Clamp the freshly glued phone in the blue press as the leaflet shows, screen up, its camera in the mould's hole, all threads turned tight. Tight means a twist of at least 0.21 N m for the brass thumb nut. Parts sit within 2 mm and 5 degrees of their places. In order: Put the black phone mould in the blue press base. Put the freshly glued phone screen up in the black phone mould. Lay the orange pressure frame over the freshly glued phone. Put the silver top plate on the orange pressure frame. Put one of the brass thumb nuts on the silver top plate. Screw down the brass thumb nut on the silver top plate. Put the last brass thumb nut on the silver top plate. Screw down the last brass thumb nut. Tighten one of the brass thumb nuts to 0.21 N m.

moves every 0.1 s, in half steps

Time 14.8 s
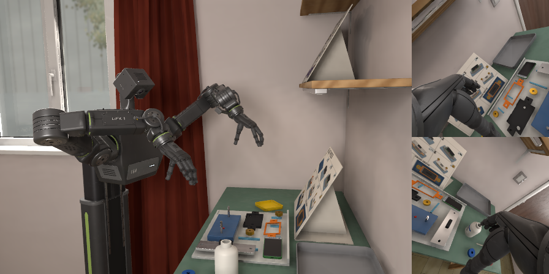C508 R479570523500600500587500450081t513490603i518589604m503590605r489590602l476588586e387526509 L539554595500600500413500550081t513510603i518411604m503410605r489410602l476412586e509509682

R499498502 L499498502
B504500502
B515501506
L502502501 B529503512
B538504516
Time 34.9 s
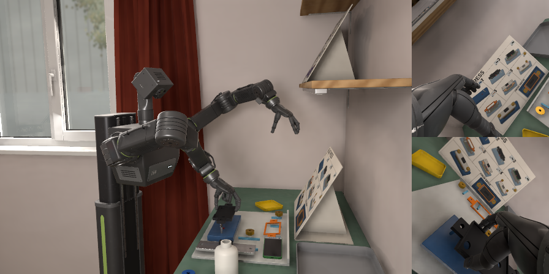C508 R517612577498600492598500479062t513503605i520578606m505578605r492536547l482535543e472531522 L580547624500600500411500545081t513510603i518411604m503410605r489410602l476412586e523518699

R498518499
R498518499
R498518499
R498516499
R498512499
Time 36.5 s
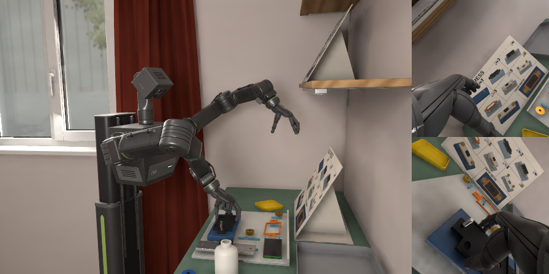C508 R517622577498600492598500480062t513503604i520578606m505578605r492536547l482535543e476537523 L581547624500600500411500545081t513510603i518411604m503410605r489410602l476412586e523518699

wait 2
Rt501525497i500487500m499487498
R498498499t500509500i500495500m500495500
Rt500499500i500501500m500501500
Rt500499500i500501500
Rt500499500i500502500m500502500
Rt500499500i500502500m500502500
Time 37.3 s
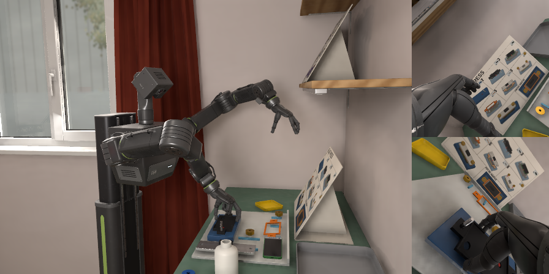C508 R517622577498600492598500479067t513500604i520580605m505580606r492536547l482535543e476538523 L581547624500600500411500545081t513510603i518411604m503410605r489410602l476412586e523518699

Rt500494500i500506500m500506500r500499501l500500501
Rt500492500i500507500m500507500r500500503l500499503
Rm500504500r500499503
Rt500498500i499500500r500498506l501498503
Ri499499500l501498503
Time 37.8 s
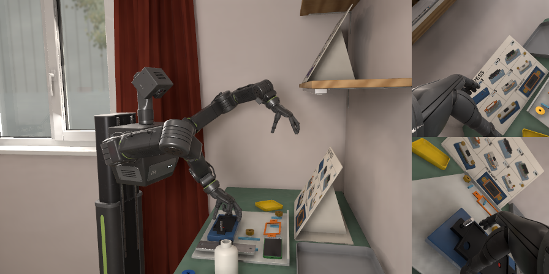C508 R517622577498600492598500479081t513492604i520586605m505586606r492535551l482533546e476538523 L581547624500600500411500545081t513510603i518411604m503410605r489410602l476412586e523518699

Rr500499504
hold
Rl500501501
hold
Ri501503499
R498496499l500500501
R498480499l500500501
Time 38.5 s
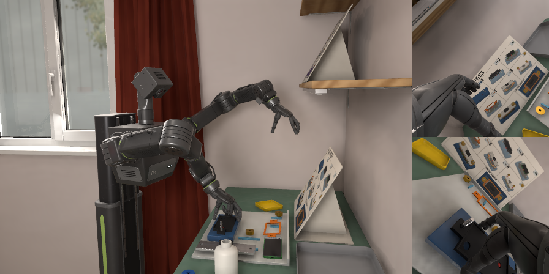C508 R517622577498600492598500479079t513493604i520582606m505586606r492534555l482533549e476538523 L581547624500600500411500545081t513510603i518411604m503410605r489410602l476412586e523518699

R498462499
R500442494
R507432486e469452486
R523440460503500499500e455460471
R542456432507500498500e446476457
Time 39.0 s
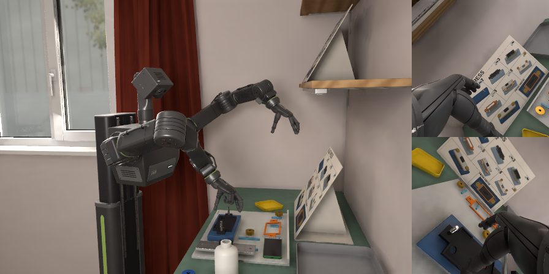C508 R518611575499600493598500480079t513493604i520582606m505586606r492534555l482533550e471530521 L580547624500600500411500545081t513510603i518411604m503410605r489410602l476412586e523518699

R557476408510500497500e443496447
R564490396510500497500e448510451
R565498392510500497500e456516458
R567498392510500497500e464520465
R567498392510500497500e472520473
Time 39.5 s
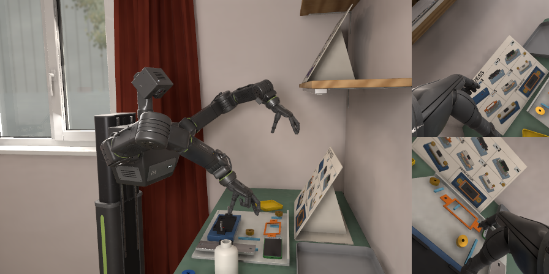C508 R532608554499600500598501480079t513493604i520582606m505586606r492534555l482533550e460531511 L581547623500600500411500545081t513510603i518411604m503410605r489410602l476412586e523518699

R567498392510500497500e478536473
R564500394510500497500
R560504399508500496500
R553520413508500496500
R542534430506500496500
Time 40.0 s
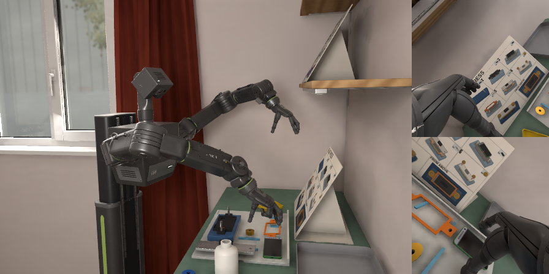C508 R546609532500600507598501480079t513493604i520582606m505586606r492534555l482533550e457538507 L580547623500600500411500545081t513510603i518411604m503410605r489410602l476412586e523518699

R527544455
R513546475
R505532491
R501516498
hold
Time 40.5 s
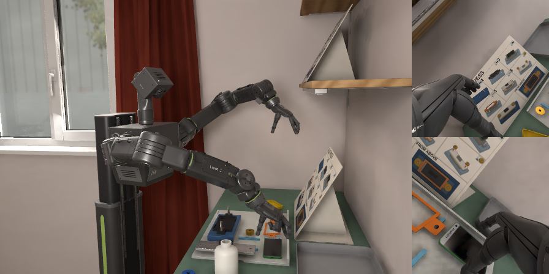C508 R551617525502600509598500480079t513493604i520582606m505586606r492534555l482533550e459544507 L580547623500600500411500545081t513510603i518411604m503410605r489410602l476412586e523518699

hold
R497500503
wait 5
R497498501
hold
hold
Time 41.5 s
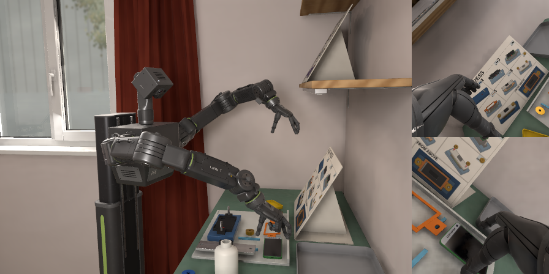C508 R551617526502600509598500480079t513493604i520582606m505586606r492534555l482533550e459544507 L580547623500600500411500545081t513510603i518411604m503410605r489410602l476412586e523518699

R497512501t500506500i500500499m500496500
R496526499i500500499
R496536499i500501499m500496500e509518503
R496538499t500503500m500496500e514516507
R497536501i500503498m500496500e512516507
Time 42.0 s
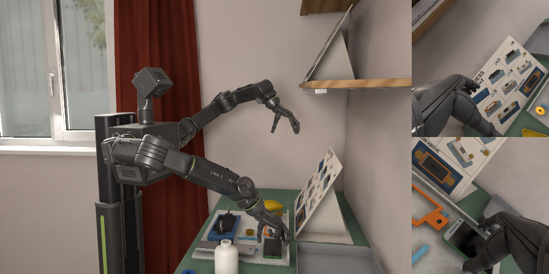C508 R550623525502600509598500480068t513500604i520579607m505580606r492534555l482533550e461547508 L580547623500600500411500545081t513510603i518411604m503410605r489410602l476412586e523518699

R497530503i500505498
Rt500508501i500504499m500498500l500500499
R497508501t500517500i500499500m500494500r500500498l500500498
Rt501525498i500493501m500491499l501500498
Rt501518498i500495500m500492499r500500497l501500498
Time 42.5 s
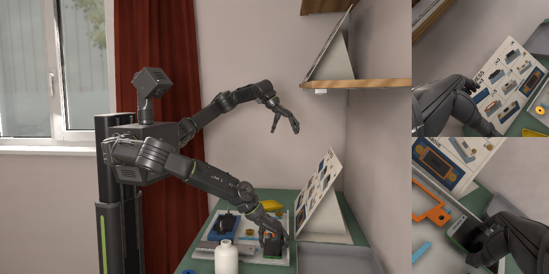C508 R550626526502600509598500480054t513509605i519577608m505575605r492534553l482533548e462549508 L580547623500600500411500545081t513510603i518411604m503410605r489410602l476412586e523518699

Rt499490499i501501498m500503500r500500502l500500501
Rt499499499i501505498m500499500
Rt500511499i500504499m500494500r499501501l500500501
Rt501523497i499498501m500489499r500500498l500501498
Rt501525496i499493502m500487498l501500498
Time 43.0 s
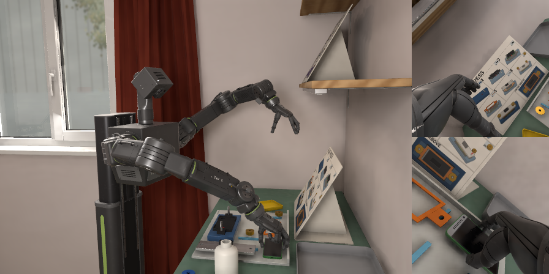C508 R550626526502600509598500480055t513510605i519578607m505575605r492534553l482533548e462549508 L580547623500600500411500545081t513510603i518411604m503410605r489410602l476412586e523518699

Rm500485497r500500498l501500498
Rt501523496i500494500m500483497r500500498l500500498
Rr500500498l500500498
Rr500500498l500500498
hold
Rt500524495r500500498l500501498
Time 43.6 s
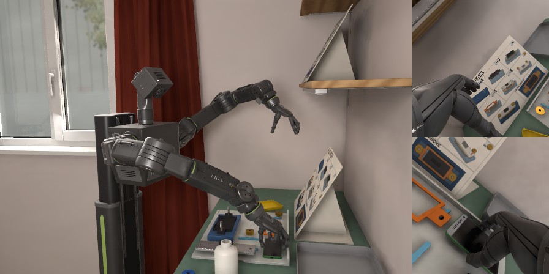C508 R550626526502600509598500480053t513510605i519576607m505575605r492534550l482533544e462549508 L580547623500600500411500545081t513510603i518411604m503410605r489410602l476412586e523518699

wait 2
Rr500501499l500501499
R497492501
R497482501
R499468502r499501499
R497456501
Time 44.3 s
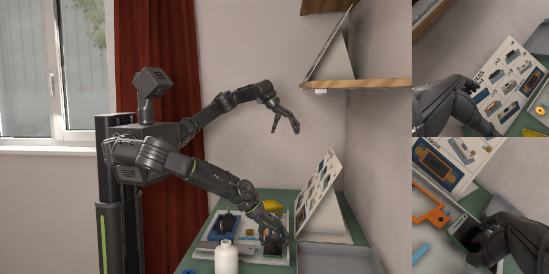C508 R551624526502600509598500480053t513510604i519577607m505575605r492535548l482535543e461547508 L581547623500600500411500545081t513510603i518411604m503410605r489410602l476412586e523518699

R497440501
R494426504
R482416519e482452498
R467416539497500501500
R444438567
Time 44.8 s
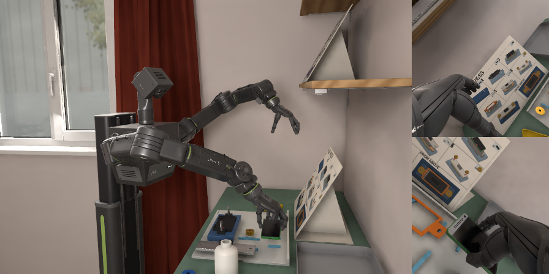C508 R548609528502600508598500480053t513510604i519577607m505575605r491535547l482535543e457539507 L581547623500600500411500545081t513510603i518411604m503410605r489410602l476412586e523518699

R427466588495500502500
R416486601495500502500
R413496604493500502500t499523496r500501499e493480502
R412500606e504482508
R412500606495500502500e516482514
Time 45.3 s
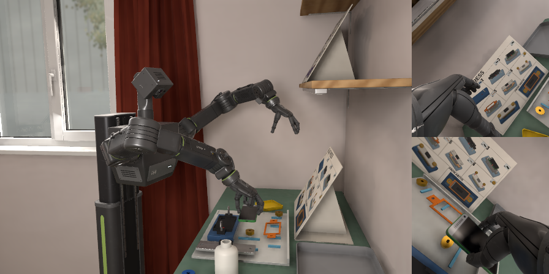C508 R532605549502600504598499480053t513510605i519577607m505575605r491536547l482535543e453533506 L580547623500600500411500545081t513510603i518411604m503410605r489410602l476412586e523518699

R413502604495500502500e527486520
R417508598495500502500e535492526
R435530578e542510524
R455550554e542526520
R474560529499498502500
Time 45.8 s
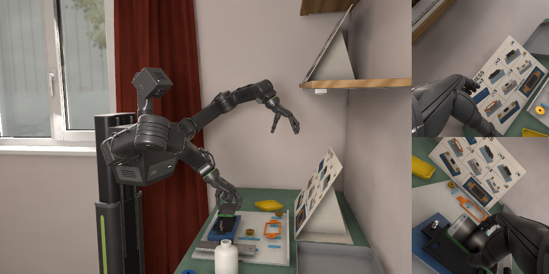C508 R516609567501600500598499479053t512510605i520576607m506575605r491536547l482535543e461533511 L580547624500600500411500545081t513510603i518411604m503410605r489410602l476412586e523518699

R487554512
R494534504
hold
R496504501
hold
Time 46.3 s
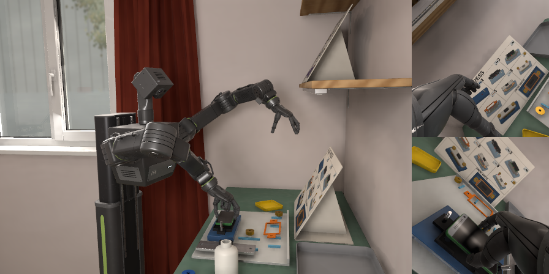C508 R515616569500600500598500480053t512510605i520576607m506575605r491536547l482535543e464538512 L580547623500600500411500545081t513510603i518411604m503410605r489410602l476412586e523518699

hold
R496502501497502501500
R493506502492502504500
R493508502492500504500
R495508502492500504500
R496506501t501523495
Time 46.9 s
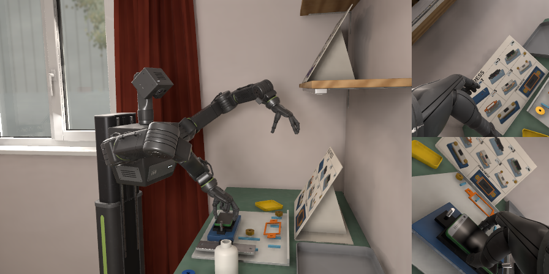C508 R514618569498600496598501480053t512510605i520576607m506575605r491536547l482535543e466538513 L581547624500600500411500545081t513510603i518411604m503410605r489410602l476412586e523518699

hold
hold
hold
R498502499
R498504499
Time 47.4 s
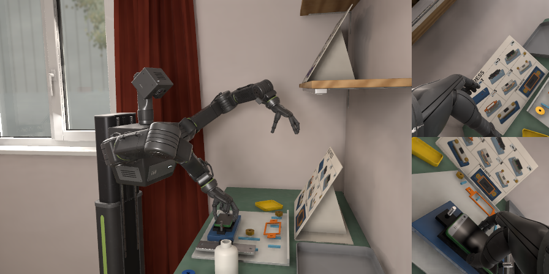C508 R514619569498600495598501480053t512510604i520576607m506575605r491536547l482535543e466538514 L580547624500600500411500545081t513510603i518411604m503410605r489410602l476412586e523518699

R498508499
R498508499
R498508499
R498508499
hold
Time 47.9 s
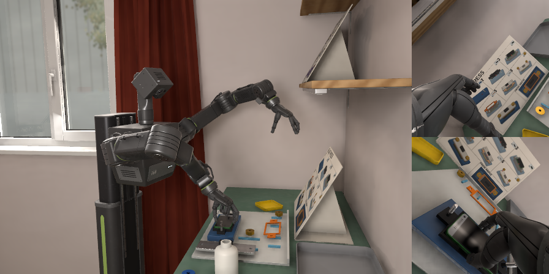C508 R514621569498600495598501480053t512510604i519577607m506575605r491536547l482535543e467540514 L580547624500600500411500545081t513510603i518411604m503410605r489410602l476412586e523518699

hold
R497500501t502523496
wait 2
Rt501512499i500498500m500491499
Rt499500500i501500500m500500501
Rt500499500i500501500m500501500
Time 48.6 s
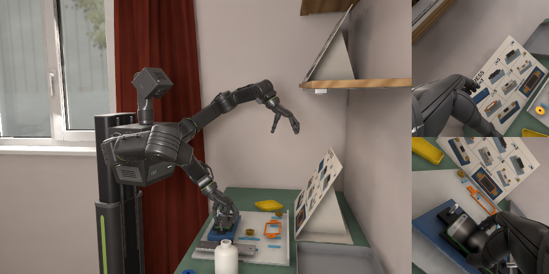C508 R514621569498600495598501480055t513509604i520577607m506576605r491536547l482535543e467540514 L580547623500600500411500545081t513510603i518411604m503410605r489410602l476412586e523518699

Rt500499500i500502500m500502500
Rt500499500m500502500
Rt500498500m500503500
Rt500491500i500506499m500505500r500499503l500500502
Rt500490500i500510498m500503500l500499502
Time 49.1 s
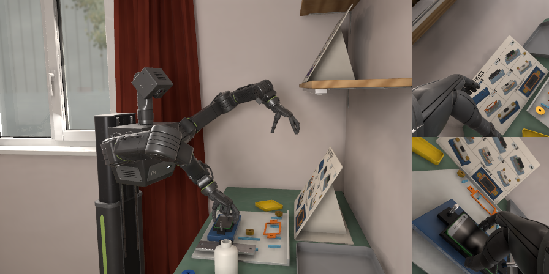C508 R514621569498600495598501480066t513502605i519581606m506581605r491535548l482535544e467540514 L580547624500600500411500545081t513510603i518411604m503410605r489410602l476412586e523518699

Ri501512497m500501500r500499506l500498505
Rt500497500i501506498m500499500r500500504l500499503
Rr500500502
Ri500498501r500500502l501500501
Ri500497501l501500501
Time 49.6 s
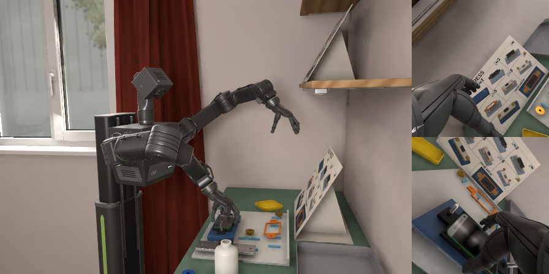C508 R514621569498600495598501480075t512497605i520589604m506581605r492534553l482533548e467540514 L580547624500600500411500545081t513510603i518411604m503410605r489410602l476412586e523518699

Rt500501500i500496501l500500501
Ri500496501r500500501l500500501
Ri500496500l500500501
R498490499i500496500l500500501
R498472499i500497500r500499501
R503452499501500498500e487464500
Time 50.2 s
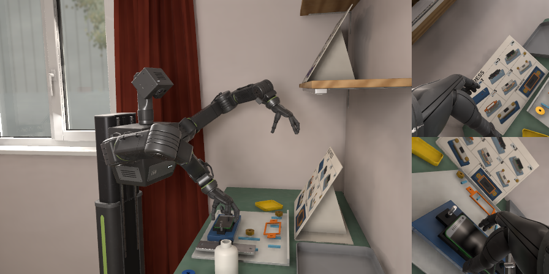C508 R514618569498600495598501480070t513498605i520581605m506581605r492534555l482533549e467539514 L581547623500600500411500545081t513510603i518411604m503410605r489410602l476412586e523518699

R509436499l501500501e484452503
R531438496499500497500
R563454495499500496500
R595472492500500494500
R612488490499500491500e533506527
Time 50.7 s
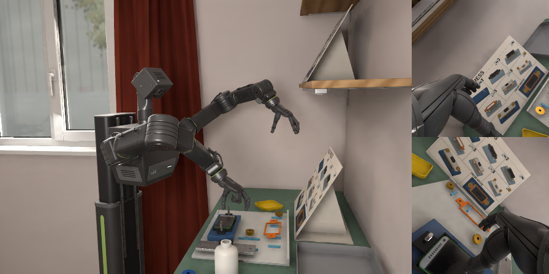C508 R526608568500600495598499479070t512498605i520581606m506581605r492534556l482533550e466532516 L580547624500600500411500545081t513510603i518411604m503410605r489410602l476412586e523518699

R619494490500502489500e541512534
R620498491500502489500e544518537
R620500491500502489500e545524540
R617502489500500487500e545532540
R606512490500500489500e543538539
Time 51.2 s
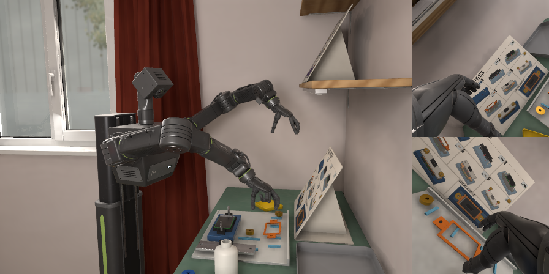C508 R553608566507600495597493479070t512498605i520581606m506581605r492534556l482533550e475536524 L581547624500600500411500545081t513510603i518411604m503410605r489410602l476412586e523518699

R586526491500500489500
R562540495e532560524
R536548496e519562511
R516542497499500496500e512548507
Re506530502
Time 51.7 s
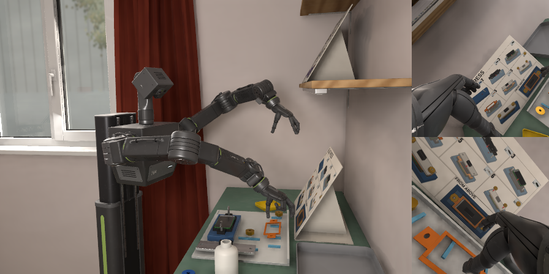C508 R564617565510599495597489479070t512498605i520581606m506581605r492534556l482533550e481546528 L581547624500600500411500545081t513510603i518411604m503410605r489410602l476412586e523518699

hold
hold
hold
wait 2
R497500497
hold
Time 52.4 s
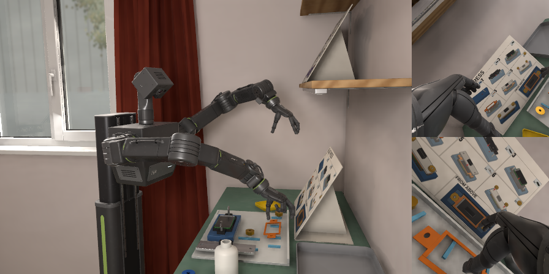C508 R564617565511599495597488479070t512498605i520581606m506581605r492534556l482533550e481548528 L581547624500600500411500545081t513510603i518411604m503410605r489410602l476412586e523518699

hold
hold
Rt500502500i500498500m500498500
Rt500508500i500492500m500492500
Rt500512500i500489500m500488500
Rt500511500i500489500m500488500
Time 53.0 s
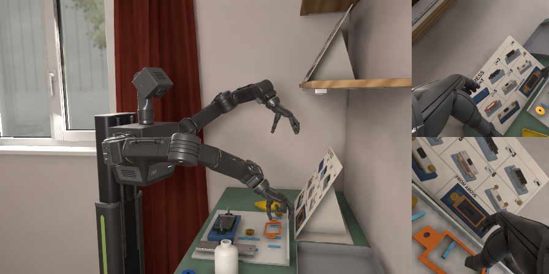C508 R564617565511599495597488479051t513507605i520571606m506571606r492534556l482533550e481548528 L581547624500600500411500545081t513510603i518411604m503410605r489410602l476412586e523518699

Rt500511500i500489500m500488500
Rt500510500i500488500m500488500
Rt500510500i500488500m500488500
Rt500509500i500494500m500494500
Rt500503500i500495500m500496500
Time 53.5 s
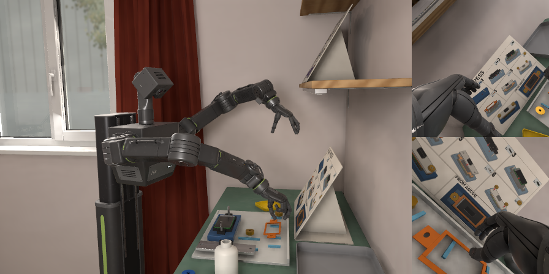C508 R564617565511599495597488479022t513522605i520556606m506556606r492534556l482533550e481548528 L581547624500600500411500545081t513510603i518411604m503410605r489410602l476412586e523518699

Rt500502500i500498500
Rt500504499i499496499m500496499r500500499l500500499
Rt500502500i500499500m500499500r500501500l500499500
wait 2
Rm500501500
Rr500499500l500501500
R496500499
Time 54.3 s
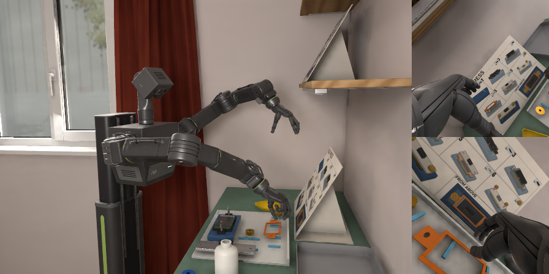C508 R564617565511599495597488479018t513524605i520554606m506554605r492534556l482533550e481548528 L581547624500600500411500545081t513510603i518411604m503410605r489410602l476412586e523518699

R496512501500502500500
R494526500
R494536500
R496538499
R498534499
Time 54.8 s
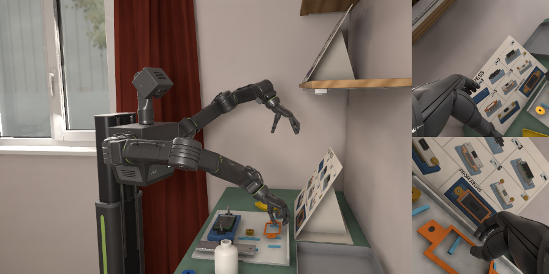C508 R564624565510599494597489478018t513524605i520554606m506554605r492533556l482533550e482551529 L581547624500600500411500545081t513510603i518411604m503410605r489410602l476412586e523518699

R499528497
R498518499
R498508499
hold
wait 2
Rt500506500i500494500m500495500
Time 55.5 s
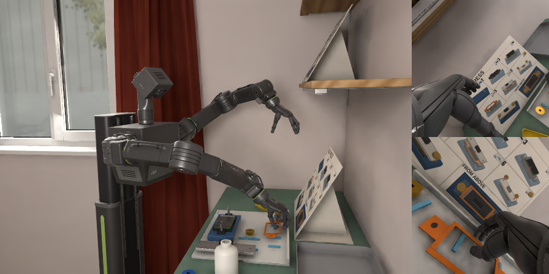C508 R564627565511599494597488478017t513524605i520554606m506554605r492533556l482533550e482554529 L580547624500600500411500545081t513510603i518411604m503410605r489410602l476412586e523518699

hold
Rt500506500i500493500m500495500
Rt500506500i500493500m500495500
Rt500506500i500494500m500495500
Rt500501500i499497499m500494500
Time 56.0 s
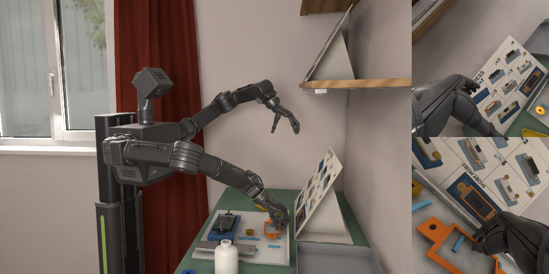C508 R564627565511599494597488478003t512530606i521545607m506547606r492533556l482533550e482554529 L581547624500600500411500545081t513510603i518411604m503410605r489410602l476412586e523518699

Rt500506498i499495498m500498499
Rt501511496i498494498m499497498r500501499l500500499
Rt502516494i498493498m499496497r500500497l500500498
Rt502516494i498492497m499494496l501500498
Rt502514495i498491497r500500498l501500498
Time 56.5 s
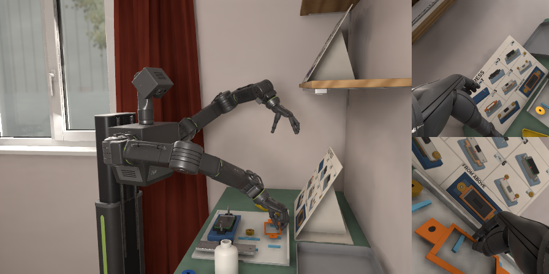C508 R564627565511599494597488478001t512532605i521545606m505546605r492533553l482533548e482554529 L581547624500600500411500545081t513510603i518411604m503410605r489410602l476412586e523518699

Rr500500498l501500498
Rr500500498
hold
Rm500494497r500500498l500500498
hold
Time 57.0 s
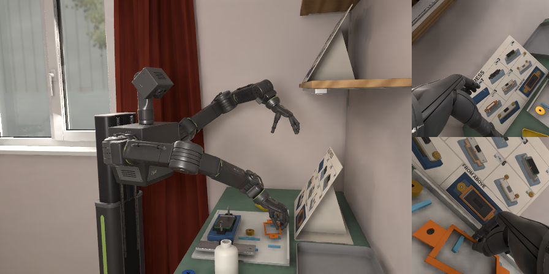C508 R564627565511599494597488478001t512531605i521544606m505546605r492533550l482533546e482554529 L581547624500600500411500545081t513510603i518411604m503410605r489410602l476412586e523518699

hold
Rr500501498l500501498
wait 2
R498494499
R498486499r499501499l500501499
R496474499
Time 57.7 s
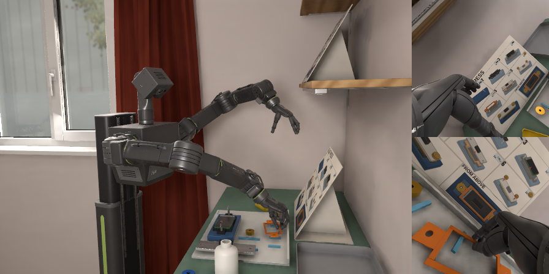C508 R564626565511599494597488478001t512531605i521544606m506546605r492534548l482535543e482554529 L581547624500600500411500545081t513510603i518411604m503410605r489410602l476412586e523518699

R496462499e498470499
R496446499
R496428501
R478420501501500503500
R451418501502500505500
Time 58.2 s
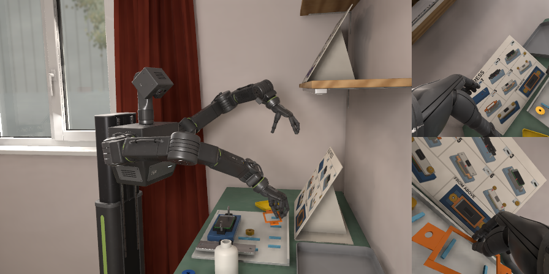C508 R563614565511599495597488478001t512531605i521544606m506546605r491535547l482535543e480546527 L581547624500600500411500545081t513510603i518411604m503410605r489410602l476412586e523518699

R416436501503500510500e459444461
R388460504504500512500t504515495r500501499e450456452
R371484504506500513500e446468450
R366496506507500515500e444476450
R373500505507500515500
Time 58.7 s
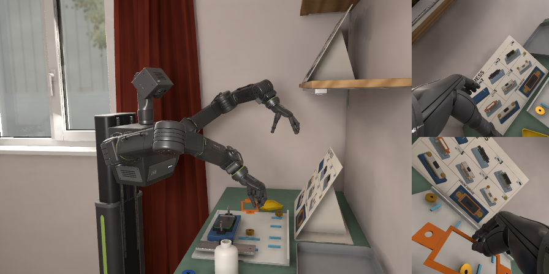C508 R541606566504600498597496478001t512531605i521544606m506546605r491536547l482535542e470537517 L580547624500600500411500545081t513510603i518411604m503410605r489410602l476412586e523518699

R387502506506500513500
R407508504505500510500
R431518502503500510500
R454520502
R476516502
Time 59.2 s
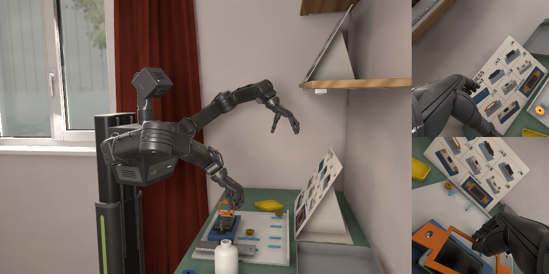C508 R522608567497600501597503478001t512531605i521544606m506546605r491536547l482535542e462537511 L580547623500600500411500545081t513510603i518411604m503410605r489410602l476412586e523518699

hold
hold
hold
hold
R498500499502510494500
R499502497502522488500e509506505
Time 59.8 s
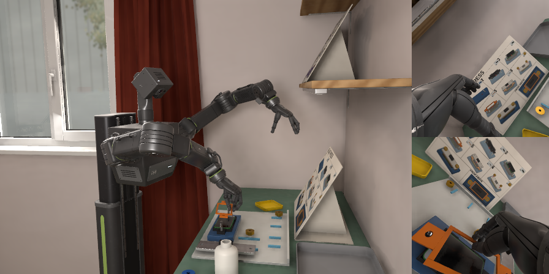C508 R521609567497600501597503476001t512531605i521544606m506546605r491536547l482535542e462537511 L580547623500600500411500545081t513510603i518411604m503410605r489410602l476412586e523518699

R498506499500524487500
R498510499500518489500
R498512499
R498512499
R498508499
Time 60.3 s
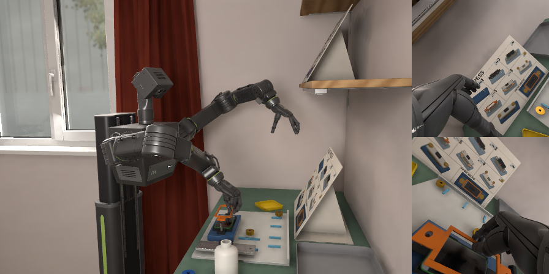C508 R522611567503600502594497465001t512531605i521544606m506546605r491536547l482535542e464539512 L581547624500600500411500545081t513510603i518411604m503410605r489410602l476412586e523518699

hold
hold
hold
R497502501500502500500
R497506501
R497508501
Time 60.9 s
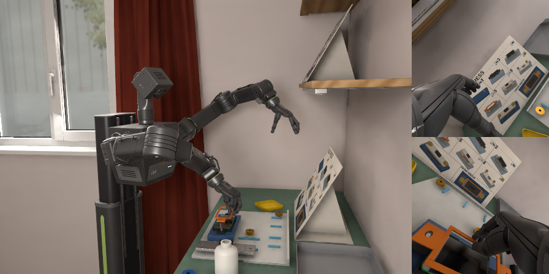C508 R522612567504600502593497464001t512531605i521544606m506546605r491536547l482535542e465540512 L580547624500600500411500545081t513510603i518411604m503410605r489410602l476412586e523518699

R498508499
R498506499
hold
hold
hold
R496504499
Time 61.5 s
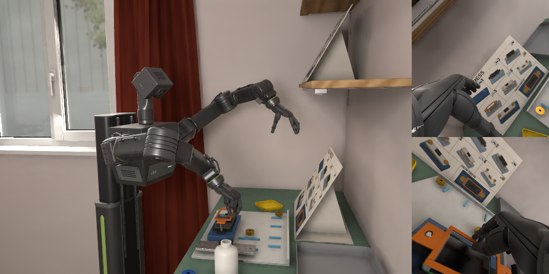C508 R522614567503600502593497464001t512531605i521544606m506546605r491536547l482535542e465541512 L580547624500600500411500545081t513510603i518411604m503410605r489410602l476412586e523518699

R496510499
R496514499
R498516499
R497516501
R497516501
